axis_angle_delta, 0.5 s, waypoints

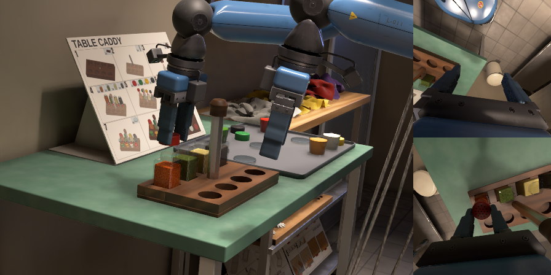R 492 96 126, 11 -4 -99, -29 -96 0, 39. L 267 238 174, 17 2 -98, -12 99 0, 94. Base. Camera 46 1284 422, 30 -93 -23, -94 -32 8

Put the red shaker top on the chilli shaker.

right position: 0.0 -0.1 -1.7; rotation: 0.12 0.17 -0.98 0.1; gripper: 3.3
left position: 0.0 0.0 0.0
base: 0.0 0.0 0.0
